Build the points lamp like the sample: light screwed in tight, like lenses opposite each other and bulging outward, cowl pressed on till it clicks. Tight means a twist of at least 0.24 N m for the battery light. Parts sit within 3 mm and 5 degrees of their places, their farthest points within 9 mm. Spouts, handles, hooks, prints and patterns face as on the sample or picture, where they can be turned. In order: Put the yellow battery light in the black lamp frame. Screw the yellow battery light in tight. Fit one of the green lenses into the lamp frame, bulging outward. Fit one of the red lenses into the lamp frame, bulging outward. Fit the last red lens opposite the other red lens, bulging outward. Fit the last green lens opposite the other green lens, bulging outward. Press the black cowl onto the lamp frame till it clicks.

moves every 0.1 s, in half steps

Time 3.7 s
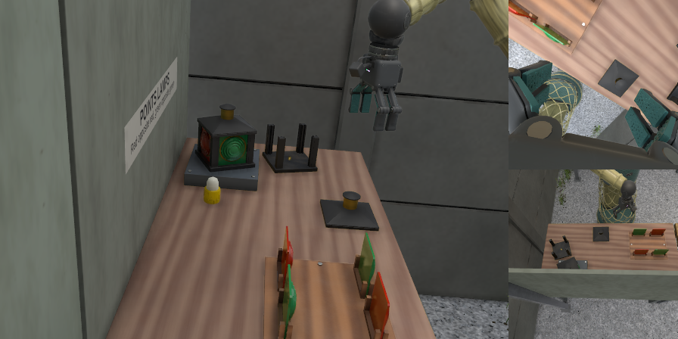C525 R575599532500600500472500596112e650521623

hold
B503500495
B509500484
B518499468
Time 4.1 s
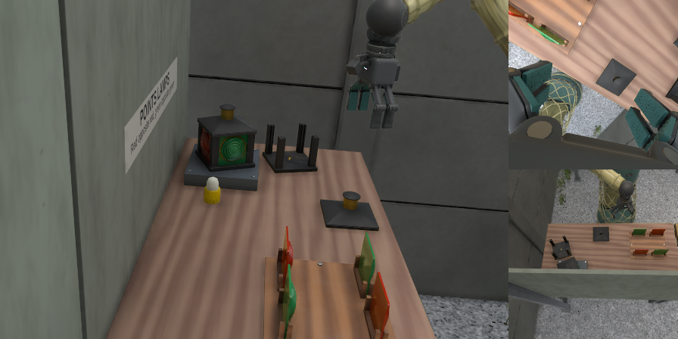C525 R574599535500600501474500596112e650521624

R497502503 B527499453
R498502505 B533498442
B537498434
R503498501 B540498432
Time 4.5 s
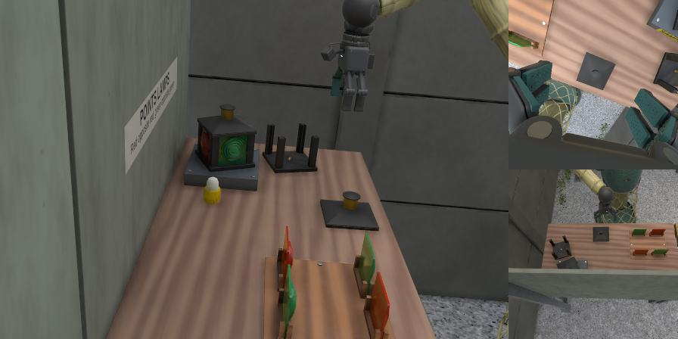C525 R565599567500600500493500600112e656521639

B540498432
B537498435
B531498444
B524499458
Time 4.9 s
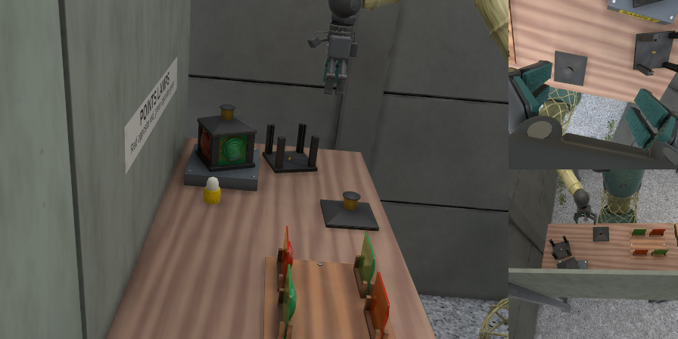C525 R562599599501600500511500599112e666521653

B516499474
R499498492 B507500488
R499498492
hold
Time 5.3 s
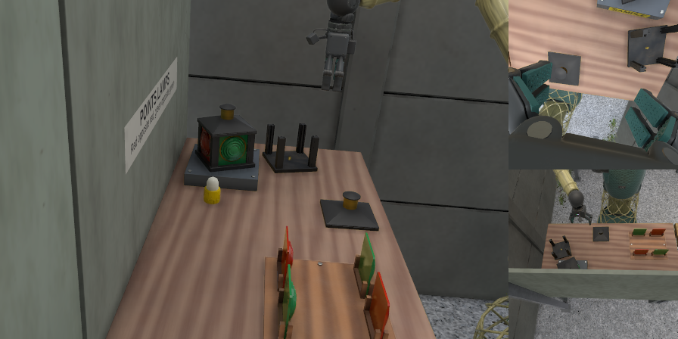C525 R562599604500600500514500599112e668521656

hold
hold
R483512494500498500464
R465524488500494500500
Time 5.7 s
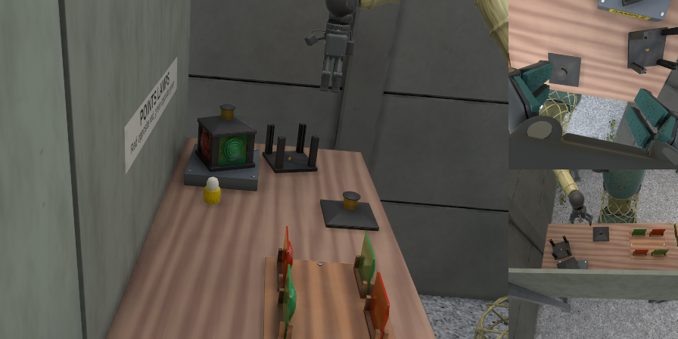C525 R559600603500600500513500599107e666521655

R438542479500484500500
R419558474500470500500e416532477
R405570471500460500500e400546475
R398574470501456502500e396554470
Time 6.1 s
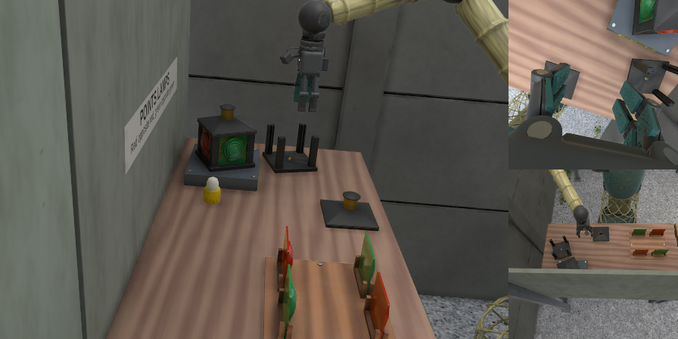C525 R541613598501600500490500599076e649528650

R395574468501454502500e398560465
R394576467499452503500e400564460
R395576468499452503500e404568458
R395576468501452502500e406574453
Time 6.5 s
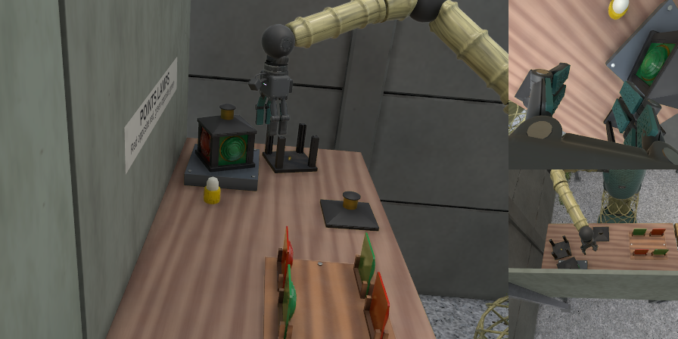C525 R521627592501600500460501592076e626541641

R395574468501452502500e411578449
R395574468500454504500e413582444
R402570470500456504500e423580442
R412564473499460503500e432578441
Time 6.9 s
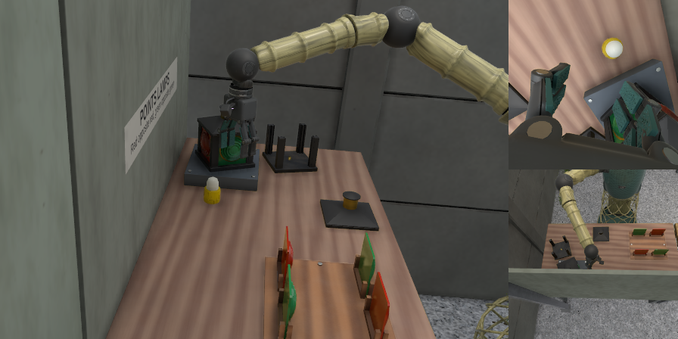C525 R497645585501600500429501570076e607559629

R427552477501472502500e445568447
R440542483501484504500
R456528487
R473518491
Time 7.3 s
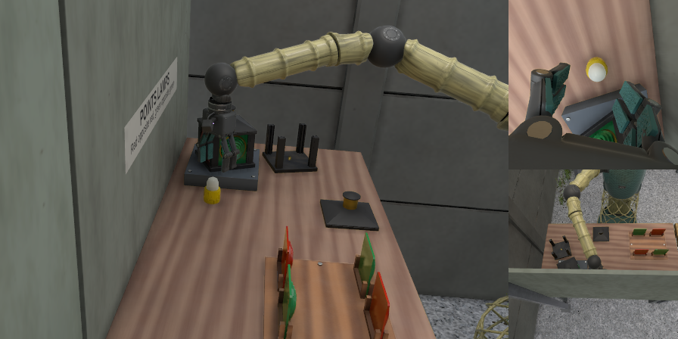C525 R485653582501600500422501562076e597572618

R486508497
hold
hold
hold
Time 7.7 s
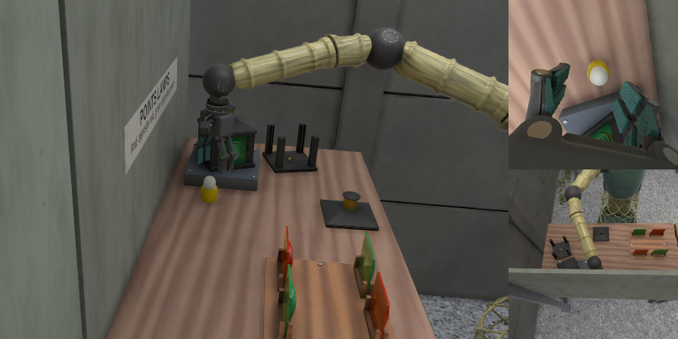C525 R484654581500600500422500562076e596573616

hold
hold
hold
R493496503500518500488
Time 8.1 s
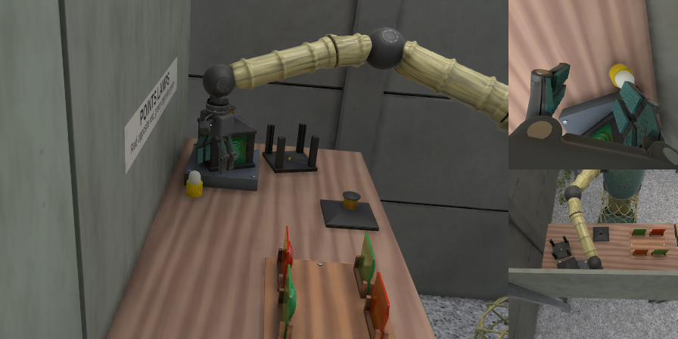C525 R484654582500600500423500563076e596573617

R486496508500538500500
R484496508500548500500
R486496508500552500500
R489496504500556500500e495506487
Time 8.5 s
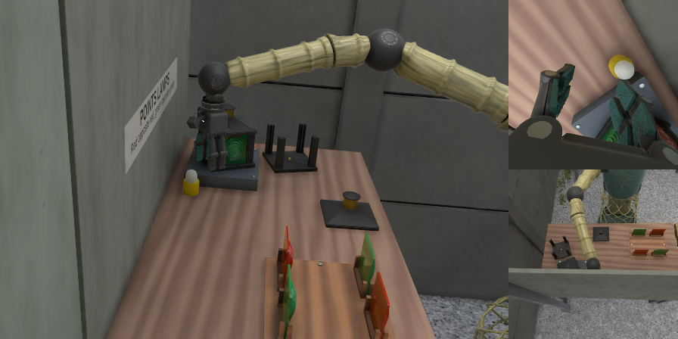C525 R480653583500600500451500587064e595573613

R489496504500556500500
R490496506500556500500
R488494509500556500500
R490496506500556500500
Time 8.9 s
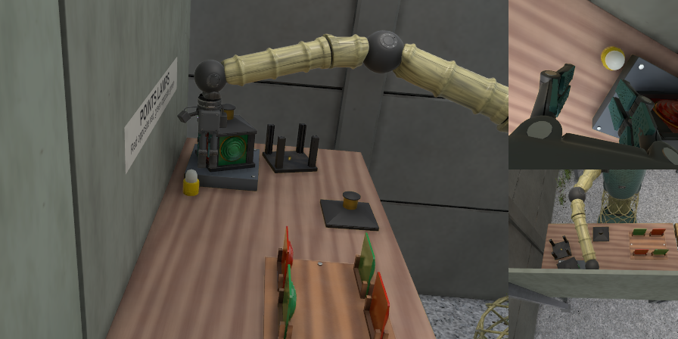C525 R478652585500600500487500599064e594574609

R489498504500554500500
R489498504500554500500
R488496507500556500500e495508487
R488498507500556500500e496512489
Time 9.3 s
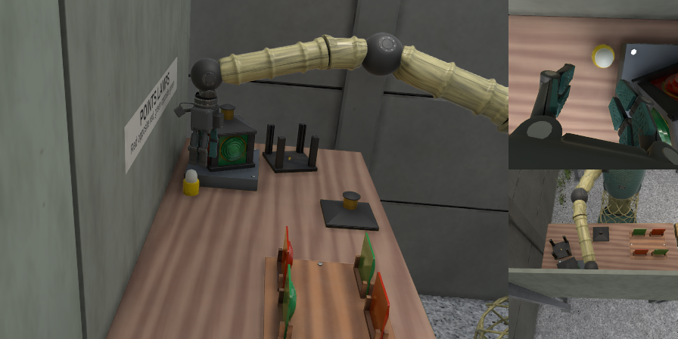C525 R475651586500600500533500594064e592575606

R488500507500554500500
R488500507500556500500
R489500504500556500500
R491504506500556500500
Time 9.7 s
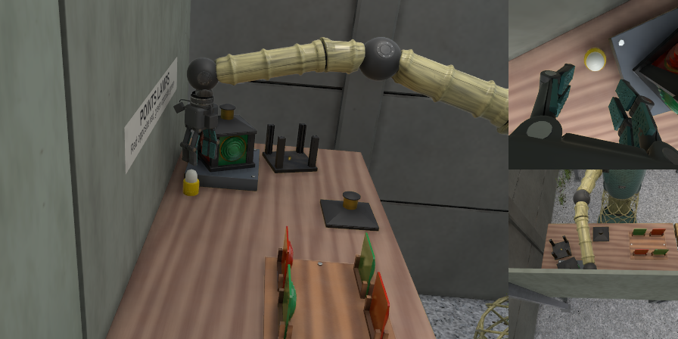C525 R473652588500600500569500572064e591577602

R491508506500554500500
R491510506500554500500
R493512503501556502500
R496512501501556502500e494506496
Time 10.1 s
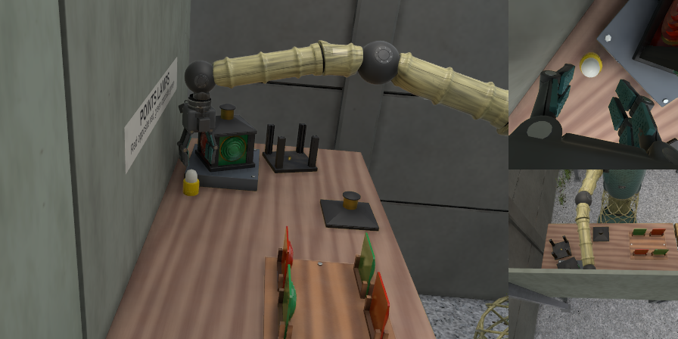C525 R471654589500600500593500537064e590579599

R497512499500554500500e497510497
R498520501500550500500
R500528500500542500500
R500546500500524500500
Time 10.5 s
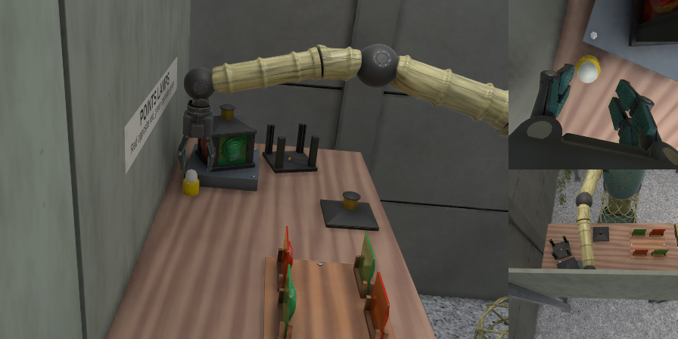C525 R471660589500600500600500504064e589581599

R500562500
R500564500
R500552500
R502534499
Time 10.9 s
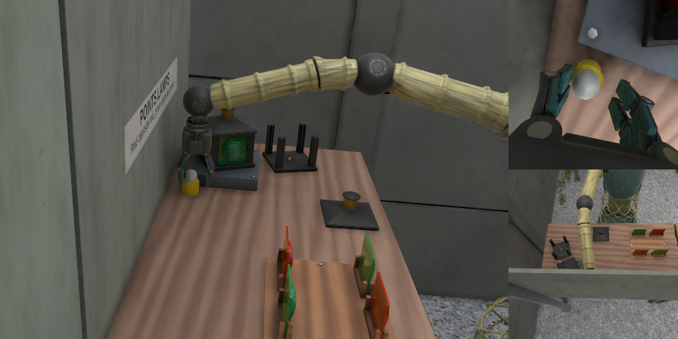C525 R470671589500600500600500503064e588587598

R504526499500500500460
R504528499499500498460
R506528498500498494460
R506532500499498492460
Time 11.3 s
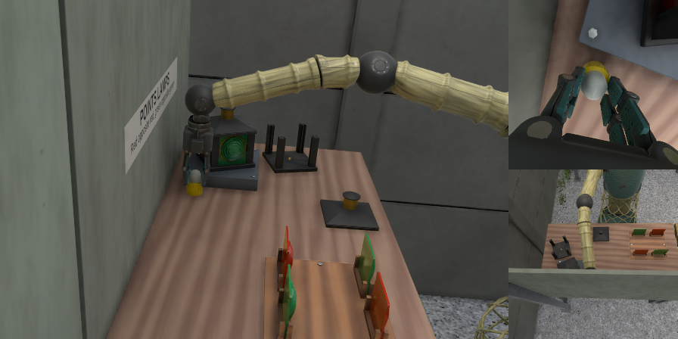C525 R470670589498600501600502503036e588586598

R502536499498500494500
hold
hold
R504520499
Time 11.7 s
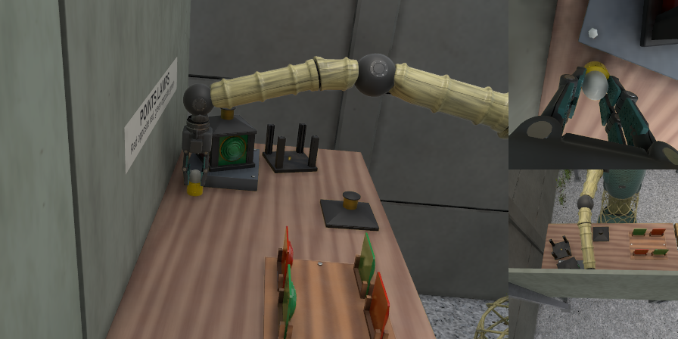C525 R470670589499600501600501503033e587588597

R504506499499500498531
R504502499
R503500501
R501498504498500501500
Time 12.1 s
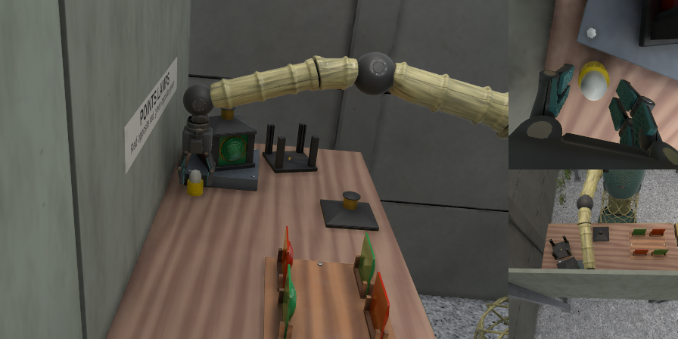C525 R471670589500600501600500503064e588587598

R499496509
R500500511
R499504509
R500510504
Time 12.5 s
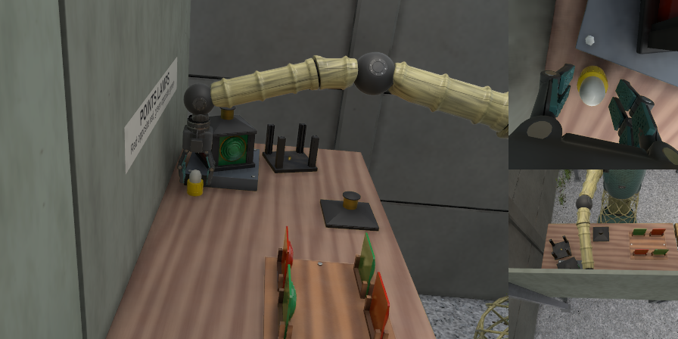C525 R471670591500600500600500503064e588587599

R501514502e498512507
R502518499
R500516500
R499512498
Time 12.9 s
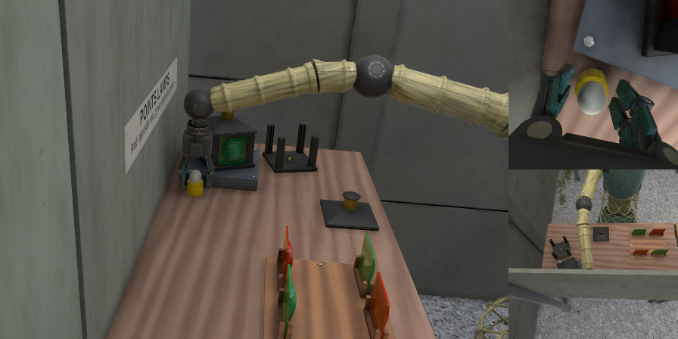C525 R471674591500600500600500503064e588589600

R501508497
R502506499
hold
R500500500
hold
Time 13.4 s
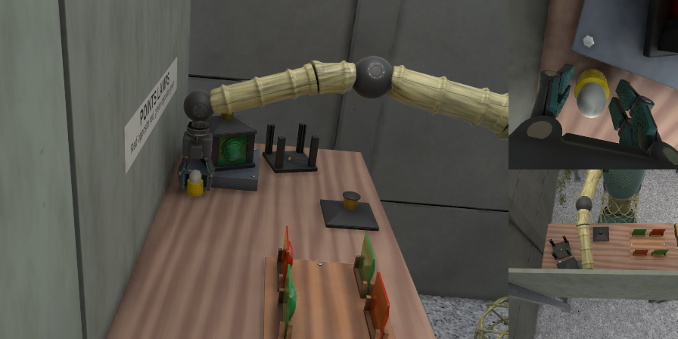C525 R471675591500600500600500503064e588590600

R500498500500500500460
R500500500500500500460
R500500500500500500460
R501500497500500500460
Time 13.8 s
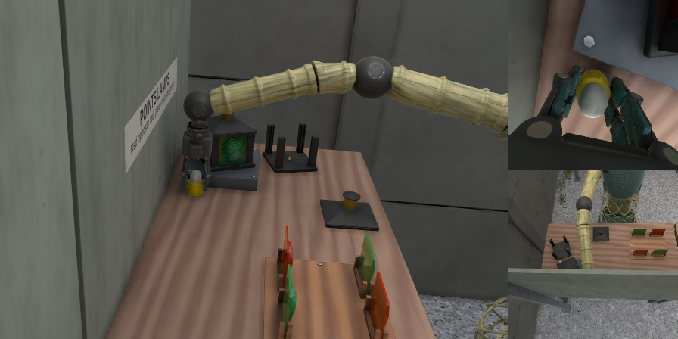C525 R470675591500600500600500503044e587590600

R502500499500500500490
R500500500500500500490
R500500500500500500490
hold
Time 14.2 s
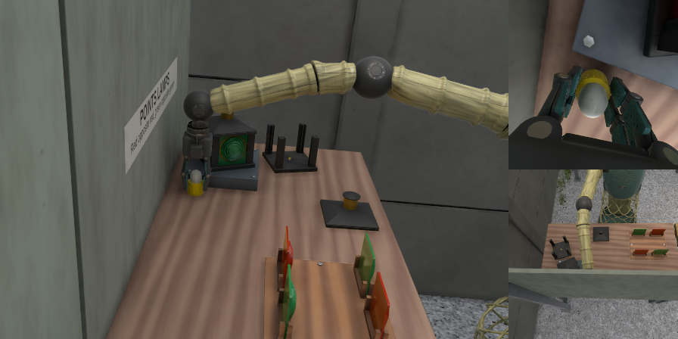C525 R471675591500600500600500503043e587590600

hold
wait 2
R507482497
R517462493
R541440490
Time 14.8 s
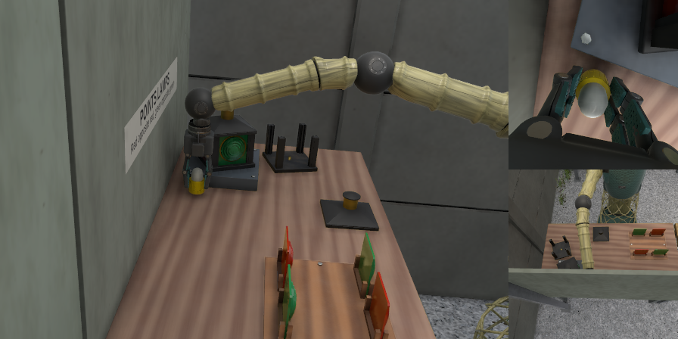C525 R472673591500600500600500503043e589585601

R568430488500496500500
R586426494500482500500e555382564
R592434500499464498500
R589444508499448496500
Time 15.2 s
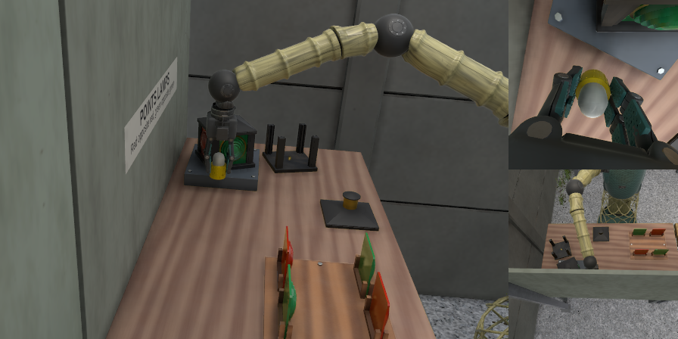C525 R489658589499600501599501517043e600560613

R587450513499440498500
R585456518499436498500e562448575
R585460524501436497500e562460576
R584464533501436497500e563468578
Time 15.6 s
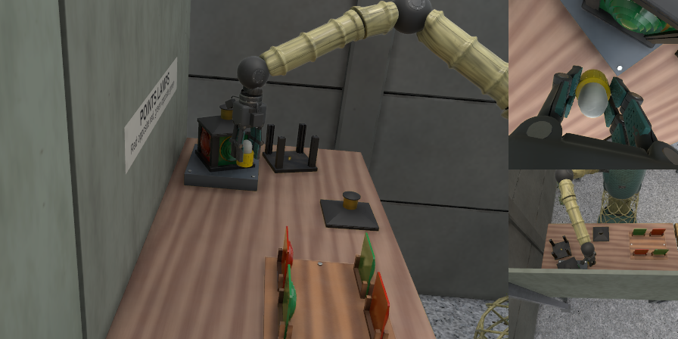C525 R508648593499600500581501559043e614547629

R581464537499436498500e566476579
R579466542499436498500e568484579
R576470552501436497500e568492579
R571476560501434497500e568500580
